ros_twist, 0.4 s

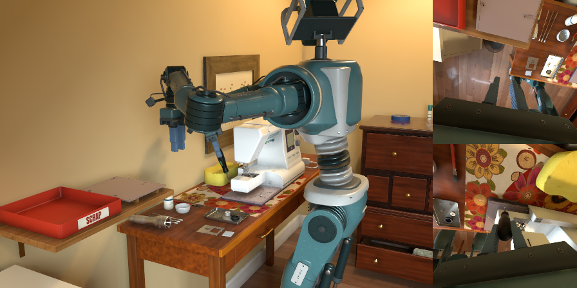R 508 -184 951, -28 -17 -95, 47 -88 2, 25. L 357 328 1098, 0 0 -100, -1 -100 0, 23. Base. Camera -393 1389 1382, 49 -85 -21, -87 -50 -2

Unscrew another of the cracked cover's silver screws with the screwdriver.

right_twist: {linear: {x: -0.001, y: -0.003, z: 0.003}, angular: {x: -0.54, y: -0.36, z: -1.86}}
right_gripper: {position: 0.000}
left_twist: {linear: {x: 0.000, y: 0.000, z: 0.000}, angular: {x: 0.00, y: 0.00, z: 0.00}}
left_gripper: {position: 0.023}
cmd_vel: {linear: {x: 0.000, y: 0.000}, angular: {z: 0.000}}
